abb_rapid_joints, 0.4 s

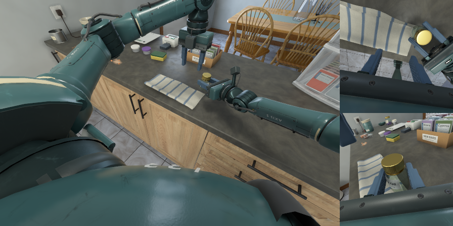R joints 82 0 -112 60 -101 -12 15, 595 207 82, 42 88 -21, 90 -43 -1, 43. L joints 91 40 -75 75 87 -105 -144, 548 261 167, -1 0 -100, 2 -100 0, 60. Torso joints 426. Camera 93 45 441, 53 38 -76, 58 -81 0
T_ROB_R: MoveAbsJ [82.3,-0.4,-112.4,60.3,-100.9,-11.5,14.9], vmax, fine, tool0;
T_ROB_R: g_MoveTo 42.9;
T_ROB_L: MoveAbsJ [90.7,39.6,-75.2,75.3,86.7,-105.2,-143.8], vmax, fine, tool0;
T_ROB_L: g_MoveTo 59.9;
Set_torso [426.4];

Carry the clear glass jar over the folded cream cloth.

T_ROB_R: MoveAbsJ [77.7,-5.6,-106.0,59.0,-102.4,-6.9,9.4], vmax, fine, tool0;
T_ROB_R: g_MoveTo 19.9;
T_ROB_L: MoveAbsJ [90.6,39.6,-75.2,75.3,86.7,-105.2,-143.8], vmax, fine, tool0;
